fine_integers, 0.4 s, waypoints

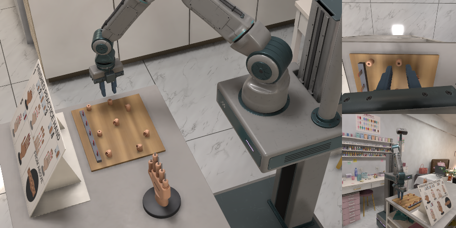R 490 -347 73, 1 0 -100, -100 -9 -1, 29. Base. Camera 796 1143 1470, -24 -66 -71, -93 35 -1
49016,-34716,7269,-23109,21183,-38,2901,0,0,0

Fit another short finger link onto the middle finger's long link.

49115,-34475,2810,-23111,21186,-48,2901,-9,0,1
